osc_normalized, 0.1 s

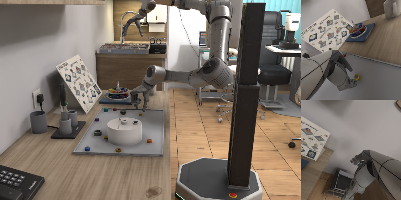R 634 -296 380, 0 0 -100, 100 -8 0, 104, tips 9 -10 133, 25 112 135, 7 113 135, -11 113 131. L 451 301 52, 0 0 -100, -90 43 0, 16, tips 15 -28 134, 16 -74 136, 7 -47 80, -11 -43 71. Base. Camera 118 1794 574, 18 -94 -30, -98 -19 1

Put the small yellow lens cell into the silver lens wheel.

[0.000, 0.000, 0.000, 0.000, 0.000, 0.000, -1.00, 0.000, 0.000, 0.000, 0.000, 0.000, 0.000, 0.000, 0.000, 0.000, 0.000, 0.000, 0.000, 0.000, -0.004, -0.018, 0.000, 0.000, 0.000, 0.69, 0.000, 0.000, 0.000, 0.000, 0.000, 0.000, 0.000, 0.000, 0.000, 0.000, 0.000, 0.000, 0.000, 0.000, 0.000]
